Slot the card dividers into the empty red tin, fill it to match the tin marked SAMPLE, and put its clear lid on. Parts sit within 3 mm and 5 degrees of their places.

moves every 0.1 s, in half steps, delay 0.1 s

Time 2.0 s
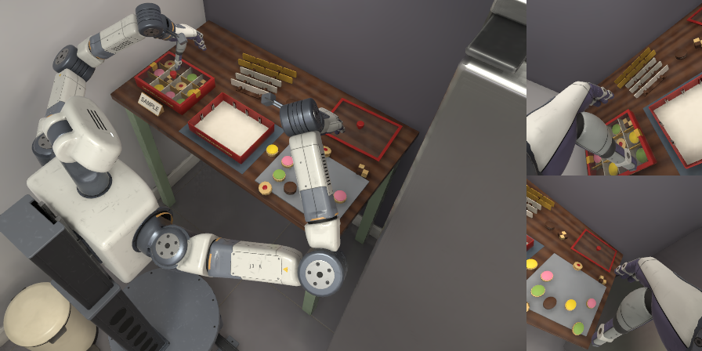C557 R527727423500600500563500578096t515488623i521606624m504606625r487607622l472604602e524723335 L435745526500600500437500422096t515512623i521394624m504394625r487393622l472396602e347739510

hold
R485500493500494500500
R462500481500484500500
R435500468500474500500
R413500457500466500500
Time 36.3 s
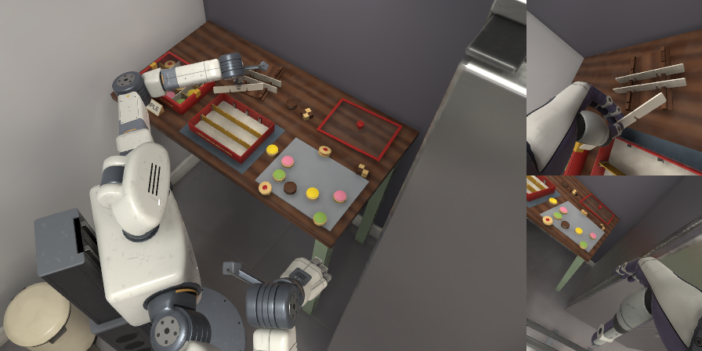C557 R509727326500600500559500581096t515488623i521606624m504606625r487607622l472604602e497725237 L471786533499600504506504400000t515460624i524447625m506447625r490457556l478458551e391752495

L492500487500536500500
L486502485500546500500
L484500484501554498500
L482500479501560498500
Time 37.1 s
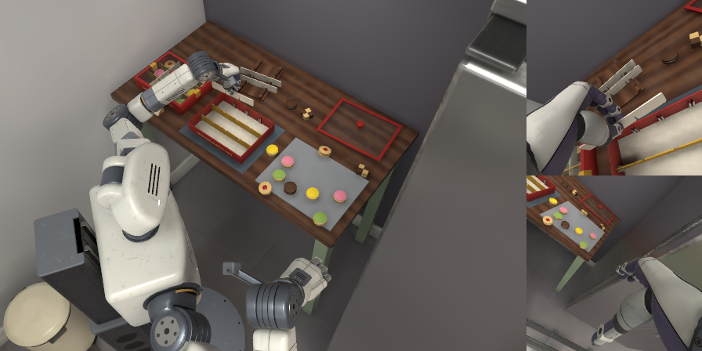C557 R509727326500600500559500581096t515488623i521606624m504606625r487607622l472604602e497725237 L466786526504600503438505422000t515460624i524447625m506447625r490457556l478458551e380776482

L484500478499566497500
L482500479499566497500
L482500479501566498500
L482502477501566498500
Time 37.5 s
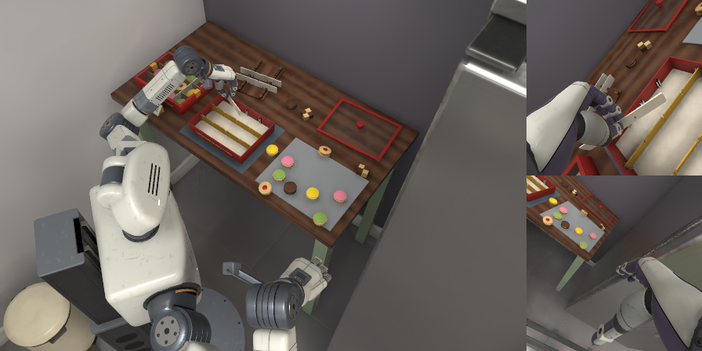C557 R509727326500600500559500581096t515488623i521606624m504606625r487607622l472604602e497725237 L463786522505600501411505454000t515460624i524447625m506447625r490457556l478458551e376780478

L484502478500566500500
L484500478500568500500
L484500478501566498500e498474514
L483502480499566497500e497468516
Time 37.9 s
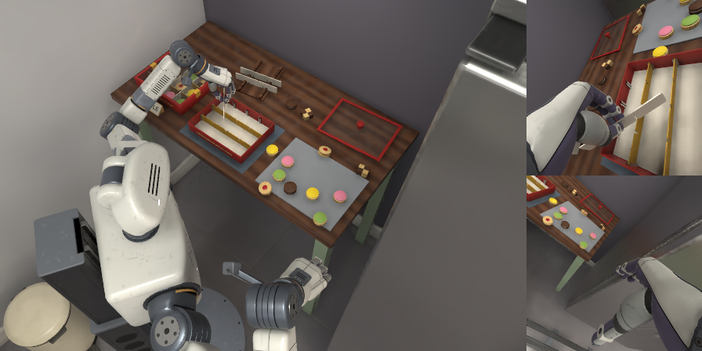C557 R509727326500600500559500581096t515488623i521606624m504606625r487607622l472604602e497725237 L459786517506600498400506507000t515460624i524447625m506447625r490457556l478458551e376779478

L482502479500566500500
L484504478500564500500
L486506479501560498500
L487508483499550497500
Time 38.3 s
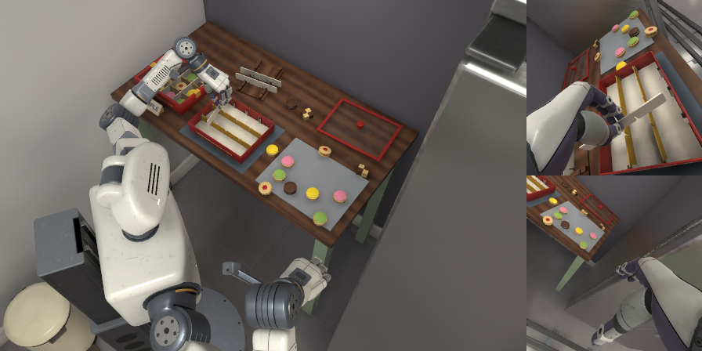C557 R509727326500600500559500581096t515488623i521606624m504606625r487607622l472604602e496725237 L455787512506600495415507552000t515460624i524447625m506447625r490457556l478458551e377774482

L490508491498530499500
hold
L498500499
hold
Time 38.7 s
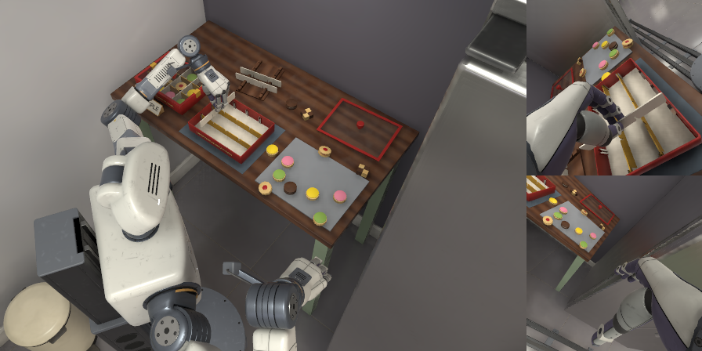C557 R509727326500600500559500581096t515488623i521606624m504606625r487607622l472604602e497725237 L453788510505600494426508566000t515460624i524447625m506447625r490457556l478458551e379772484

L500502500
L500510500
L497518501
L496522501499500502500
L497520501
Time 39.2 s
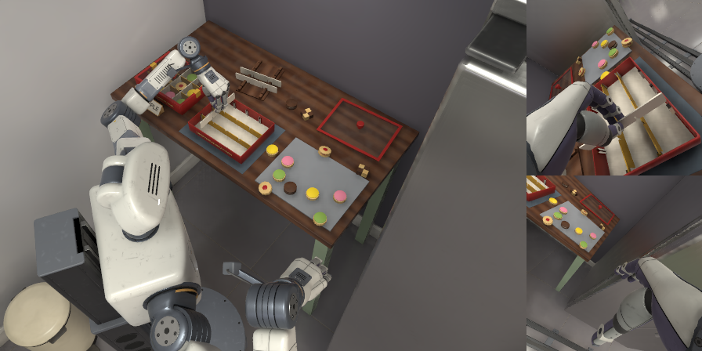C557 R509727326500600500559500581096t515488623i521606624m504606625r487607622l472604602e497725237 L453790510505600494426508566000t515460624i524447625m506447625r490457556l478458551e379773483

L500514500
hold
hold
hold
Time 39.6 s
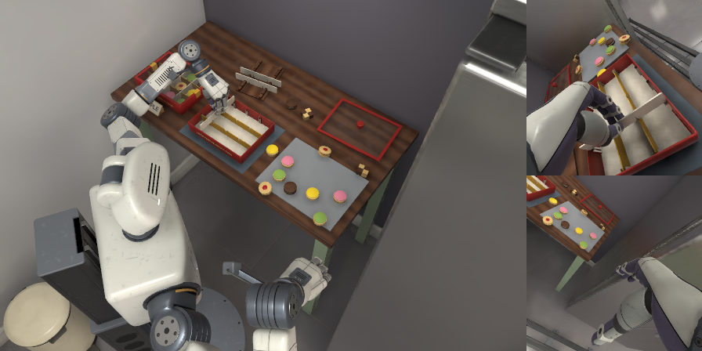C557 R509727326500600500559500581096t515488623i521606624m504606625r487607622l472604602e497725237 L453793510504600493425508566000t515460624i524447625m506447625r490457556l478458551e378773482

hold
L500502500
L500506500
L500510500
L500512500
L500512500
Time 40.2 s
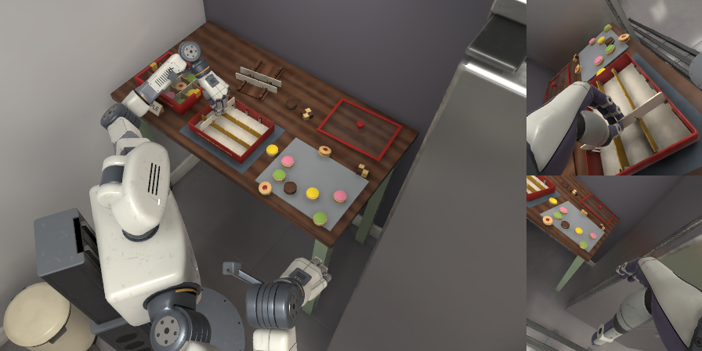C557 R509727326500600500559500581096t515488623i521606624m504606625r487607622l472604602e497725237 L453794510505600493426508566000t515460624i524447625m506447625r490457556l478458551e378774482

L500512500
L500512500
L500512500
L500512500
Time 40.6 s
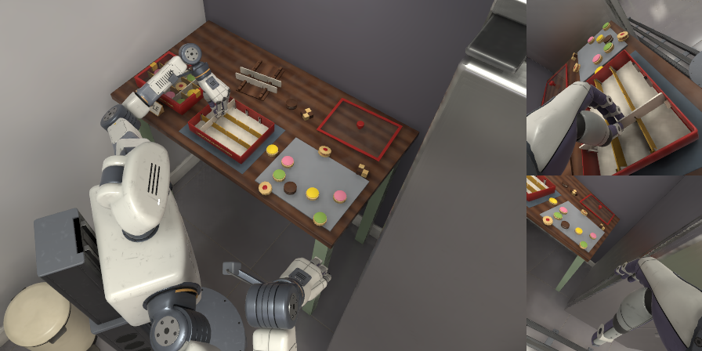C557 R509727326500600500559500581096t515488623i521606624m504606625r487607622l472604602e497725237 L453797510505600493425508566000t515460624i524447625m506447625r490457556l478458551e378775482

L500510500
L500510500
L500512500
L500512500e494500498
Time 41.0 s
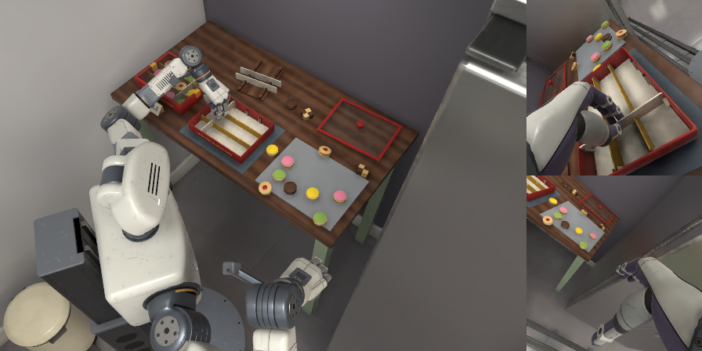C557 R509727326500600500559500581096t515488623i521606624m504606625r487607622l472604602e497725237 L453799510504600493426508566000t515460624i524447625m506447625r490457556l478458551e378776481

L500512500e494500498
L500510500e497502497
Le499502497
L500502500
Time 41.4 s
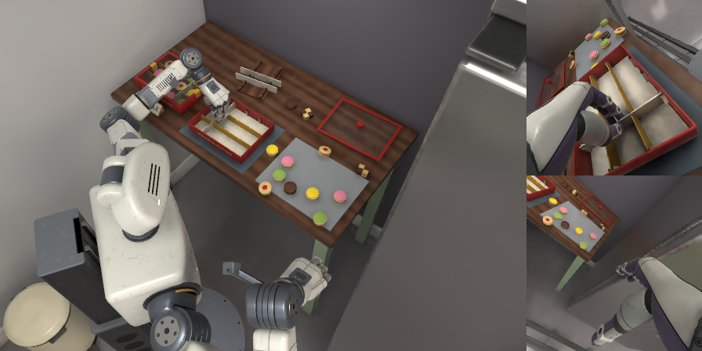C557 R509726326500600500559500581096t515488623i521606624m504606625r487607622l472604602e497725237 L453801510505600493425508566000t515460624i524447625m506447625r490457556l478458551e377776481

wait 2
Lt500496499i499503499m500502499
Lt500499500i500501500m500501500
Lt500502500i500498500m500498500
L500502500t500504500i500496500m500496500
Lt500507500i500492500m500491500r500501502l500501501
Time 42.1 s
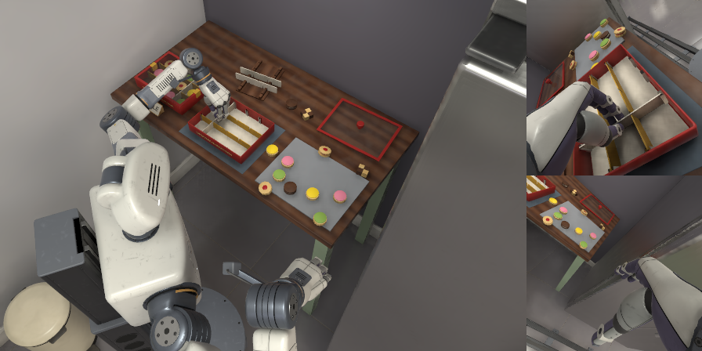C557 R509727326500600500559500581096t515488623i521606624m504606625r487607622l472604602e497725237 L453801510505600493425508566001t515462624i524445625m507446625r490457556l478458551e377776481

Li500493500r500501504l500502503
Ll501502506
Lr500501506l500500504
L500494500r500500504l500500503
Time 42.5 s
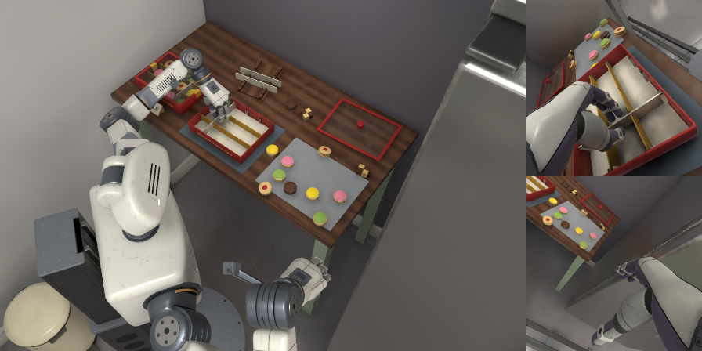C557 R509727326500600500559500581096t515488623i521606624m504606625r487607622l472604602e497725237 L453801510505600493425508566015t515468624i524438625m507438625r490458560l478460556e377776481

L500482500r500499503
L503468503500496500500r500500502l501500502
L509458511500486500500
L519458525501472503500l501500501
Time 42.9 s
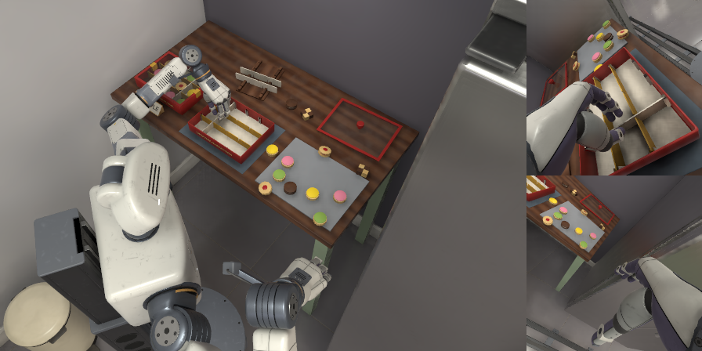C557 R509727326500600500559500581096t515488623i521606624m504606625r487607622l472604602e497725237 L453797511505600493424508564015t515468624i524438625m507438625r490459564l478460558e378775481

L529470541501456503500r500501501l500501501
L536484550501444503500
L539492553499438502500r500501501e504488508
L541496554501438503500r500500501
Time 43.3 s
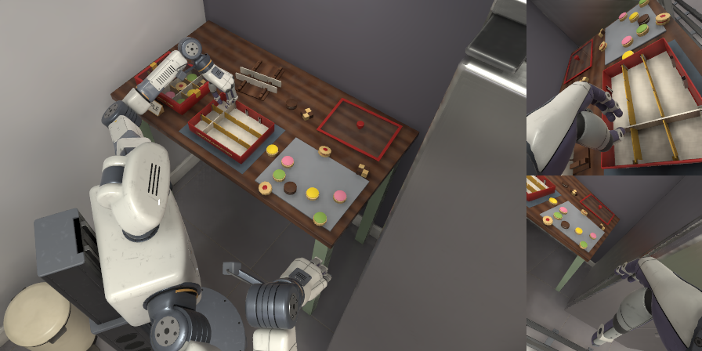C557 R509727326500600500559500581096t515488623i521606624m504606625r487607622l472604602e497725237 L460791519504600495407506536015t515468624i524438625m507438625r490460565l478461559e379773483

L541500554501440503500l501500500
L541500554501438503500
L541500556501438503500
L541500556501438503500
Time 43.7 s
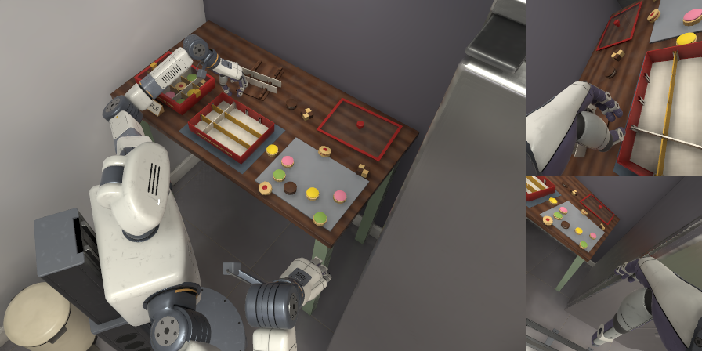C557 R509727326500600500559500581096t515488623i521606624m504606625r487607622l472604602e497725237 L468791531504600497400504492015t515468624i524438625m507438625r490460566l479461559e381769486

L541500554503438503500
L541502554503438503500
L541502554501438503500e523422531
L540502551501442503500e529396533
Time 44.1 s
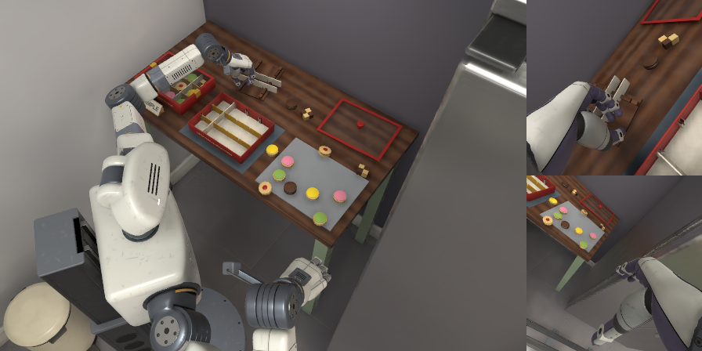C557 R509727326500600500559500581096t515488623i521606624m504606625r487607622l472604602e497725237 L477791542502600499414501449015t515468624i524438625m507438625r490460566l479461559e384761490

L534504545501450503500
L525504540501456503500e553336519
L522510537501458503500e575348510
L522526528501460503500e583396502
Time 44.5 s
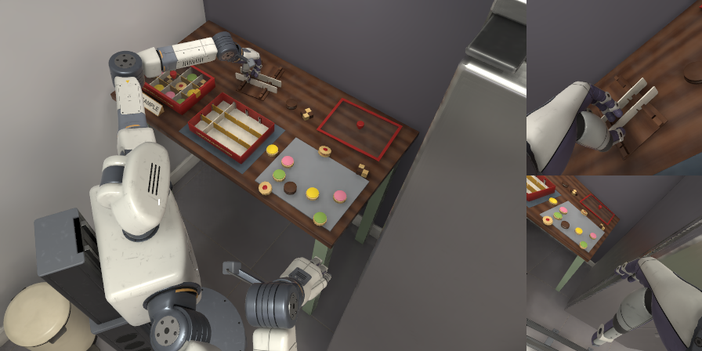C557 R509727326500600500559500581096t515488623i521606624m504606625r487607622l472604602e497725237 L483791552501600500437500422015t515468624i524438625m507437625r490460566l479461559e392733496

L518530521502468501500
L509520511
hold
L497498501500498500500
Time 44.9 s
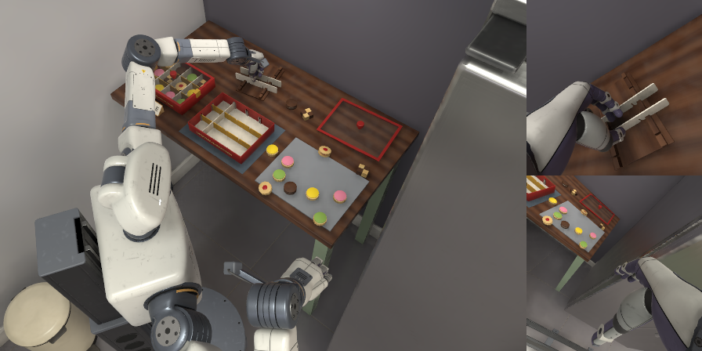C557 R509727326500600500559500581096t515488623i521606624m504606625r487607622l472604602e497725237 L487796555500600500452500412015t515468624i524438625m507437625r490460566l479461559e406719496

L498498499
L500500500500500500500
L500506500t500496500i500504500m500505500
L500516500
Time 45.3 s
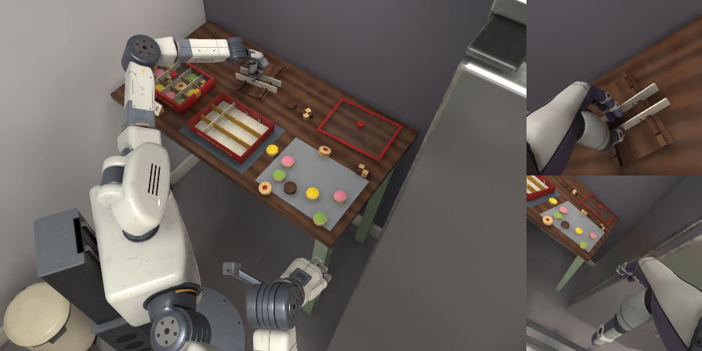C557 R509727326500600500559500581096t515488623i521606624m504606625r487607622l472604602e497725237 L486796555500600500452500412015t515468624i524438625m507438625r490460566l479461559e406719496

L500524500t500496500i500505500m500505500
L502524501500498500500t500497500i500505500m500505500
L502518501t500497500i500505500m500505500
L500510500t500497500i500505500m500505500
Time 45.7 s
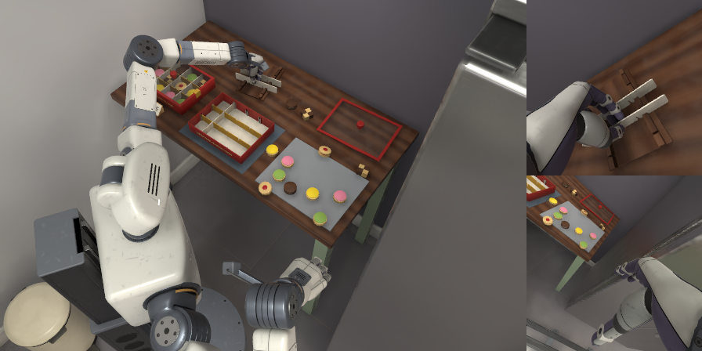C557 R509727326500600500559500581096t515488623i521606624m504606625r487607622l472604602e497725237 L486801555500600500453500412004t515463624i524444625m507445625r490460566l479461559e407720496

Lt500496500i500505500m500504500
Lt500499500i500501500m500501500
L500500500t500495498i499502498m499503498r500500499l500500499
L500498500t501491497i498504498m499505497r500500497l500500497
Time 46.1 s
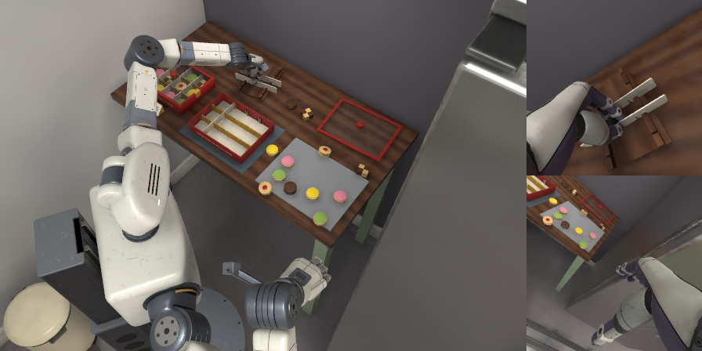C557 R509727326500600500559500581096t515488623i521606624m504606625r487607622l472604602e497725237 L486801555500600500453500412000t515462625i524447626m507447626r490460566l479461559e408720497

L500492500t501489496i499505498m499505497
L500482500r500500497l501499497
L499466497500504500500i499505498m500506497r500500497
L498450493500510500500l501499498
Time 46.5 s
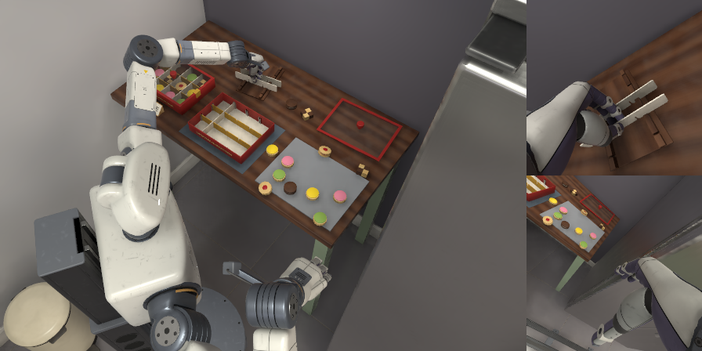C557 R509727326500600500559500581096t515488623i521606624m504606625r487607622l472604602e497725237 L486799555500600500453500412000t515460624i524448625m506448625r490460562l479460556e407720496

L496444482500522500500r500500497l500500498
L492452461501538498500e425552496
L492468442499550497500r500499497l500500498e416624500
L493484432499554497500e436674489
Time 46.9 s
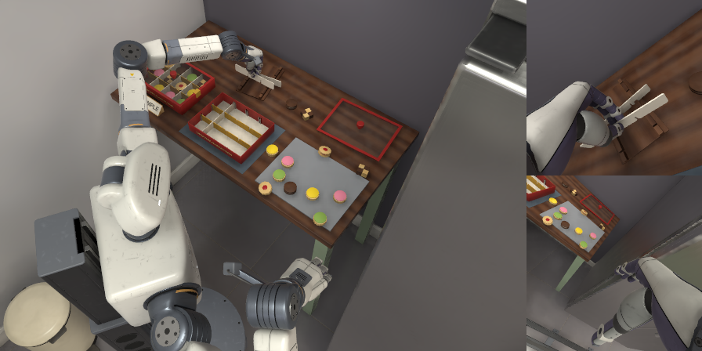C557 R509727326500600500559500581096t515488623i521606624m504606625r487607622l472604602e497725237 L485788549501600501436501423000t515461624i524448625m507448625r490460559l479460554e397724496

L491494432501554498500e462658481
L490496429501556498500r500499498l500499499
L485498424501560498500
L486498422501560498500
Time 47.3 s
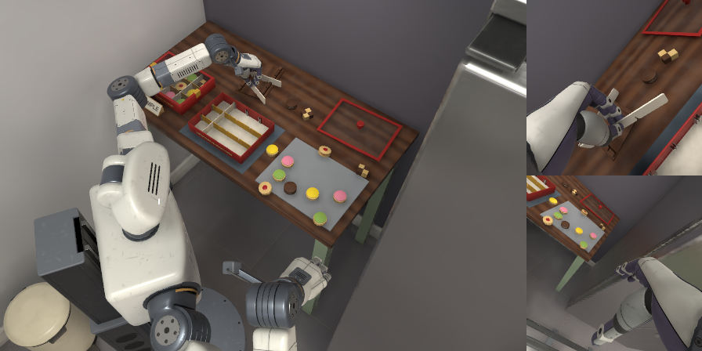C557 R509727326500600500559500581096t515488623i521606624m504606625r487607622l472604602e497725237 L483787534503600500411502455000t515461624i524448625m507448625r490458557l478459552e387755493

L486502422501560498500r499499499l500499499
L488502422499562497500
L488500422498562499500
L488500422498562499500
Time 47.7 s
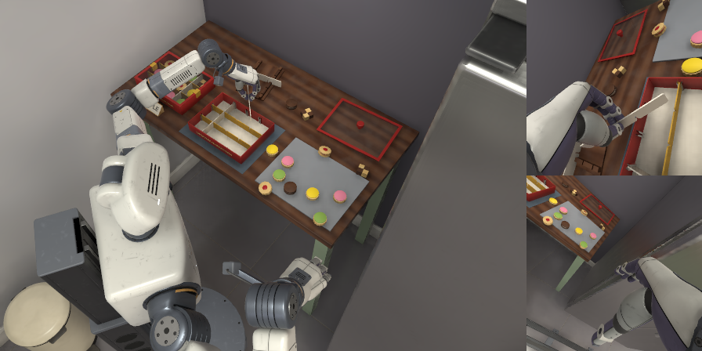C557 R509727326500600500559500581096t515488623i521606624m504606625r487607622l472604602e497725237 L480787518505600499400505498000t515461624i524448625m507448625r490458556l478458551e384766489

L488500420499562497500
L488502422499562497500
L490502423501560498500e501496503
L491506432500552500500
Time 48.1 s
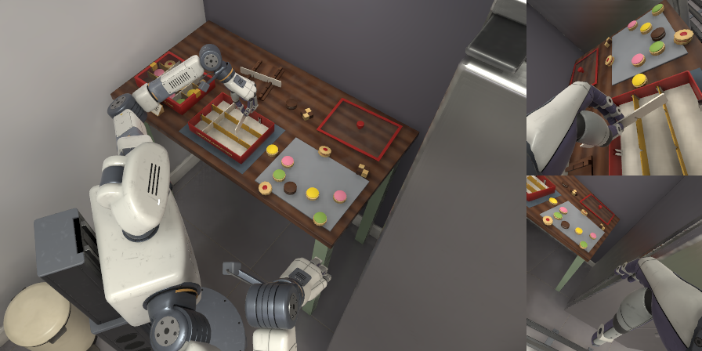C557 R509727326500600500559500581096t515488623i521606624m504606625r487607622l472604602e497725237 L478787501506600497409506541000t515461624i524448625m507448625r489458556l478458551e384769487

L492512442498542499500
L494510466498526499500
hold
hold
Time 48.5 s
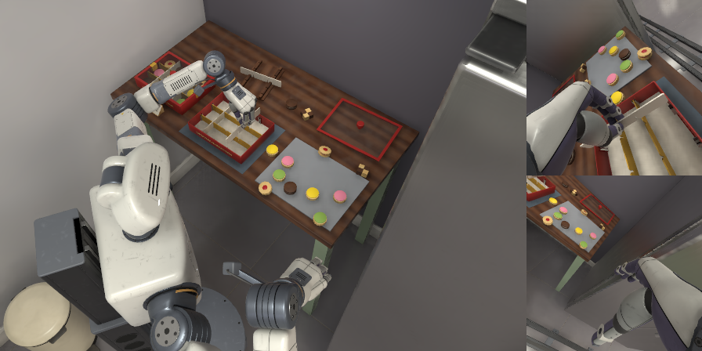C557 R509727326500600500559500581096t515488623i521606624m504606625r487607622l472604602e497725237 L476788491506600496423507563000t515461624i524448625m507448625r489458556l478458551e385769488

hold
L500510500
L501518498501500503500
L500524500503500503500
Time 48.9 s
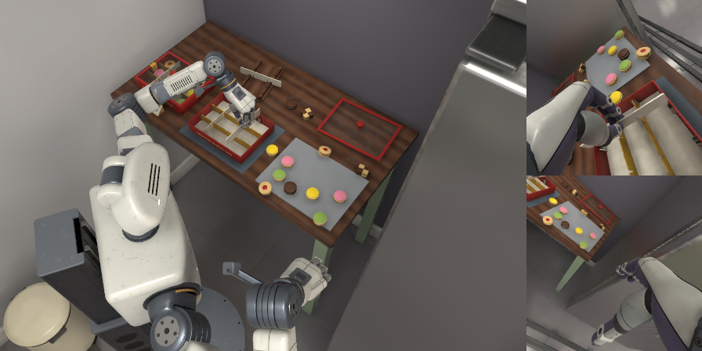C557 R509727326500600500559500581096t515488623i521606624m504606625r487607622l472604602e497725237 L476790491505600496423507563000t515461624i524448625m507448625r489458556l478458551e385769488

L502522501
L500514500
hold
hold
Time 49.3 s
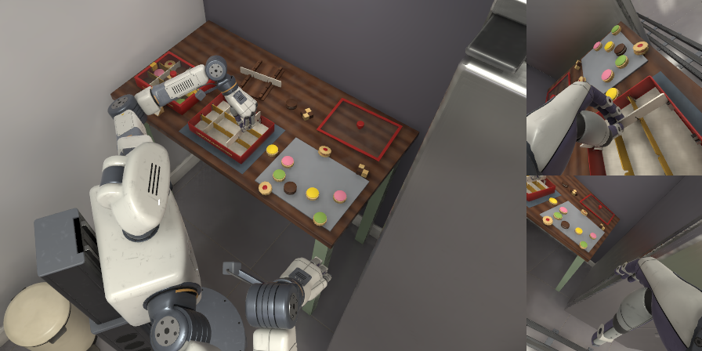C557 R509727326500600500559500581096t515488623i521606624m504606625r487607622l472604602e497725237 L476793491504600497423505563000t515461624i524448625m507448625r489458556l478458551e384770487

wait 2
L500502500
L500506500
L500510500
L500512500
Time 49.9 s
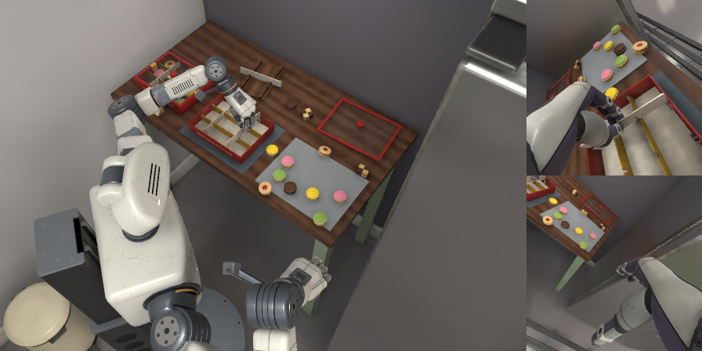C557 R509727326500600500559500581096t515488623i521606624m504606625r487607622l472604602e497725237 L476794491504600497423505563000t515461624i524448625m507448625r489458556l478458551e384770487

L500512500
L500512500
L500512500
L500512500
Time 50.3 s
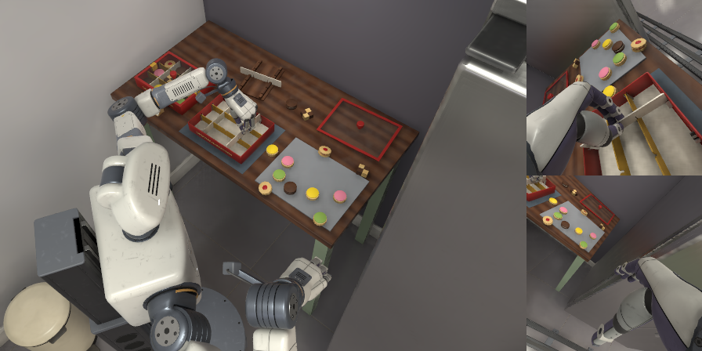C557 R509727326500600500559500581096t515488623i521606624m504606625r487607622l472604602e497725237 L476796491504600497423505563000t515461624i524448625m507448625r489458556l478458551e384771486

L500512500
L500512500501500498500
L500512500
L500512500
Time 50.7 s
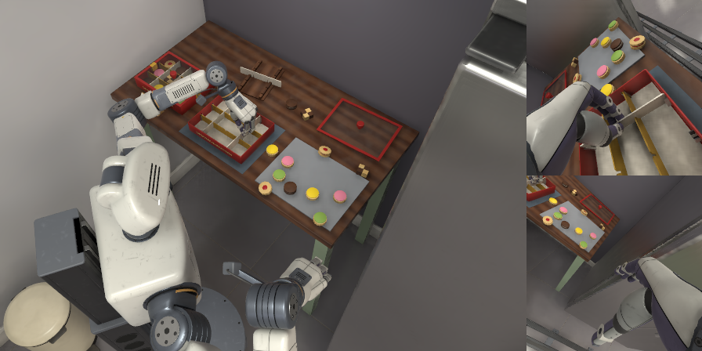C557 R509727326500600500559500581096t515488623i521606624m504606625r487607622l472604602e497725237 L476799491505600498423505563000t515461624i524448625m507448625r489458556l478458551e384772486

L500512500
L500512500
L500510500
hold
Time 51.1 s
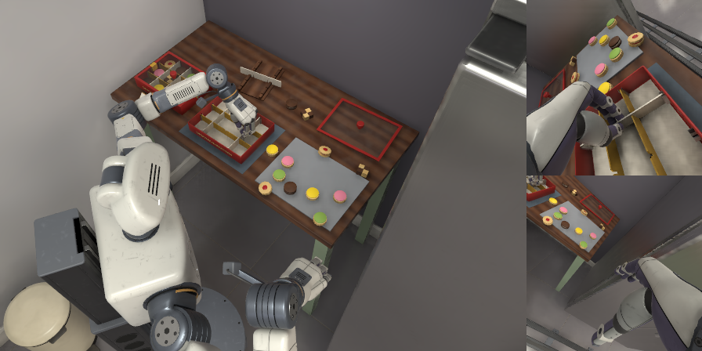C557 R509727326500600500559500581096t515488623i521606624m504606625r487607622l472604602e497725237 L476801491505600498423505563000t515461624i524448625m507448625r489458556l478458551e383773485

hold
Li499504499r500499500
hold
Lt501495499i500502500m499503499
Lt500501500i500500499m500499500r500501500
L500502500t500502500i500497500m500498500
Lt500504500i500496500m501496500
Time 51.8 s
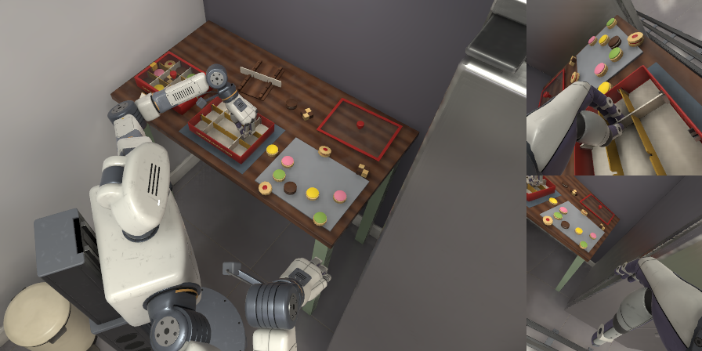C557 R509727326500600500559500581096t515488623i521606624m504606625r487607622l472604602e497725237 L476802491505600498423505563000t515461624i524447626m507447625r490457556l478458551e383774485

Lt500508500i500491500m500490500r500501502l500501502
Lt500506500m500492500r500501504l500501503
Lt500503500m499495500l501502506
Lr500501506l501501503
